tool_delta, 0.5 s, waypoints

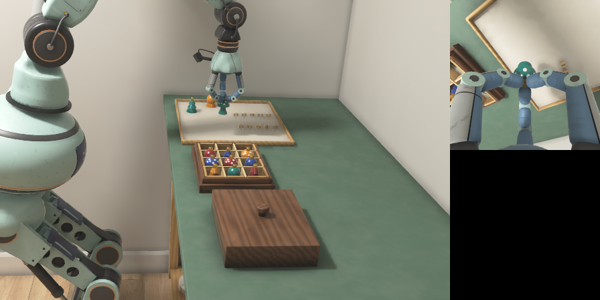R 33 544 1684, 0 100 1, 79 0 61, 6, tips 0 -11 132, 9 5 132, -10 5 132. Base. Camera 660, 3 38 92, 100 -7 0

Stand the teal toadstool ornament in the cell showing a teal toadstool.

R339455511500499500494t500505497i493495495m508495494 B500500500
